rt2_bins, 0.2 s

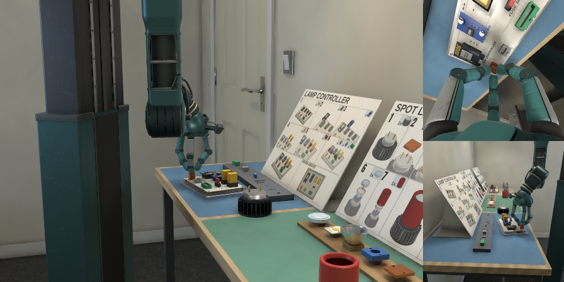R 32 309 57, -3 -1 -100, -75 -66 3, 12, tips 0 -13 150, 13 7 150, -13 8 151. Base. Camera 508 -1041 378, -29 94 -17, 96 29 -1

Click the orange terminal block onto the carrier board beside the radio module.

0 128 128 137 128 128 128 232 128 126 128 128 128 129 127 128 128 128 128 128
